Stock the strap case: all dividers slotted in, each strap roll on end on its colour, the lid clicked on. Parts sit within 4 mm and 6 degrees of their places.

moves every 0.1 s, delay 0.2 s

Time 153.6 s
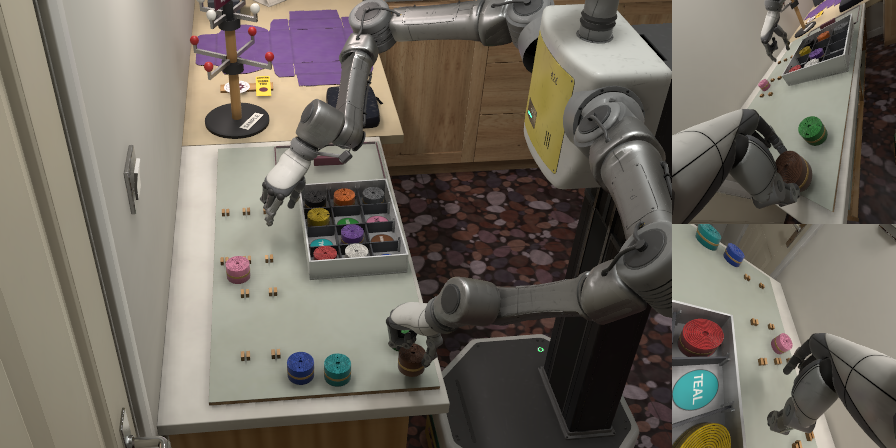C539 R469785610484598514438501421039t512512634i516589635m507547580r489543571e523714704 L537786511500600500578500437030t513484634i517422635m507453571r489456563e614684454

R468501459493500493500 L496495556500520499500t501481497m500499499r500498499
R469502460493500494500 L496499558500521500500t501481497m500499499
R475506468495500496500 L496499558500521500500t501481497
R484510478496500497500 L497498558500521500500t501481497
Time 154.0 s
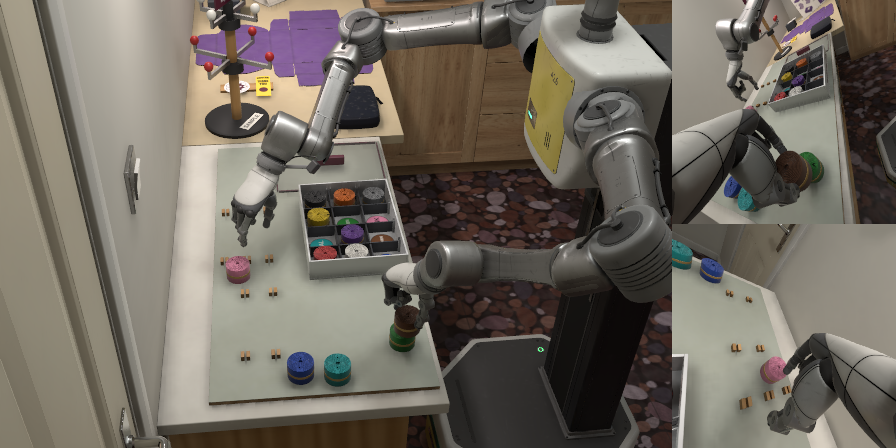C539 R455785592495600506438501421039t512512634i516589635m507547580r489543571e517712684 L535779530500600500561500421031t513484634i517422635m507452568r489454561e601681456

R491510489 L497498558500521500500t501481497
R497505497 L496499558500521500500t501481497e438497532
L496499558501521500500t501481497
L496498558501521500500t501481497
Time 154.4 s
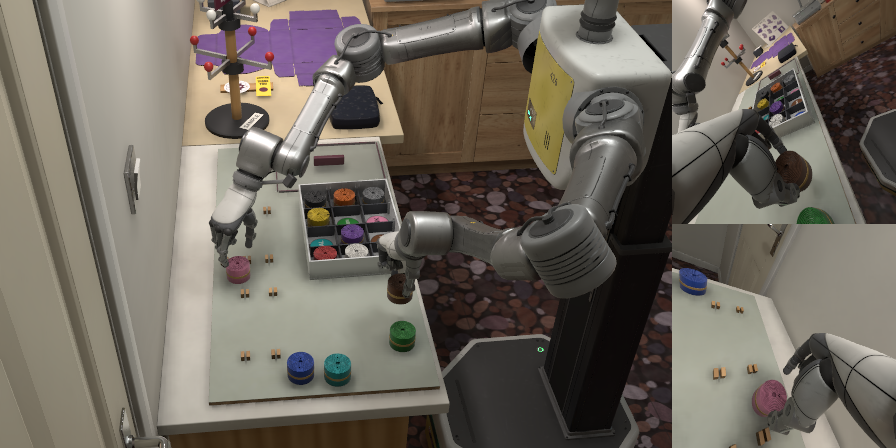C539 R448789581501600500439501421039t512512634i516589635m507547580r489543571e515714669 L533779553500600499535499406031t513484634i517422635m507451567r489453560e579684464

L497499557500520500500t501481497
L496499557500520500500t501481497
L497499558500521500500t501481497
L496498558500521500500t501481497
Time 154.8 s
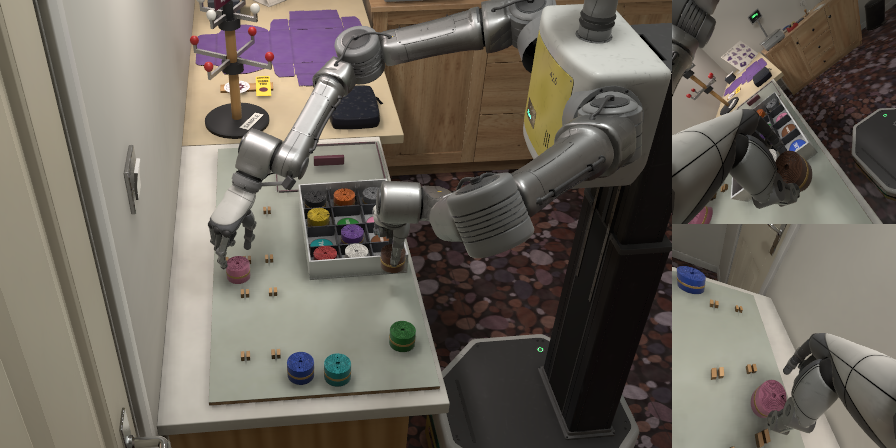C539 R447789581500600500439500421039t512512634i516589635m507547580r489543571e516714668 L531779576500600500505500400031t513484634i517422635m507451567r489453560e555681481

L496499557500521500500t501481497
L497501557500520501500t501481497
L500511545501516500500t501481497
L501528524501509500500t501481497e487538523
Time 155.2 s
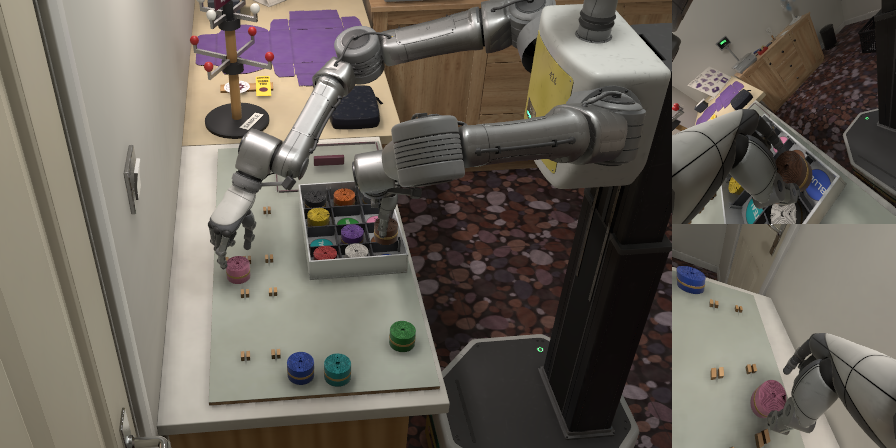C539 R447789581500600500439500421039t512512634i516589635m507547580r489543571e516714668 L528779599500600499475499403031t513484634i517422635m507451567r489453560e536673510

L501536507t501481497e493534512
L501532500t501481497e496525508
L502521499t501481497
Lt501481497
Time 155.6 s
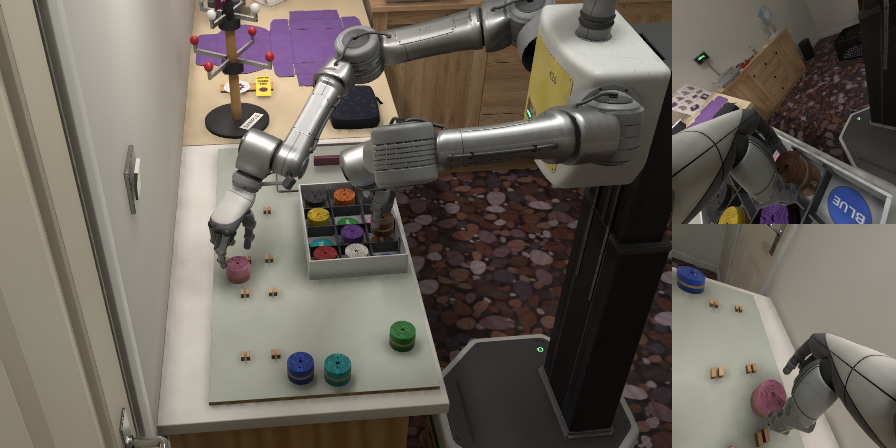C539 R447789581500600500439500421039t512512634i516589635m507547580r489543571e516714668 L528788612501600500460500408031t513484634i517422635m507451567r489453560e530686521

L501501500t501481497
Lt501481497
Lt501481497
Lt501481497
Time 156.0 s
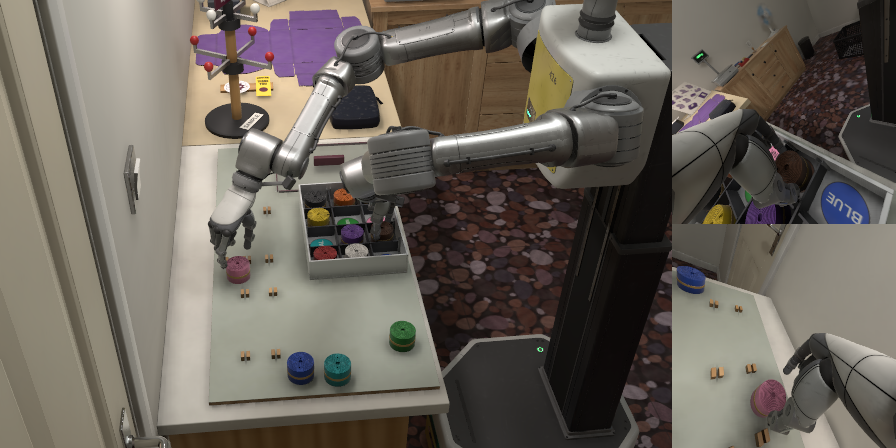C539 R447789581500600500438500421039t512512634i516589635m507547580r489543571e516714668 L528794612500600500461500408031t513484634i517422635m507451567r489453560e529689523

Lt501481497
R502499500 L502499499t501481497
L502499498t501481497
Lt501481497
L502499500t501481497
Lt501481497
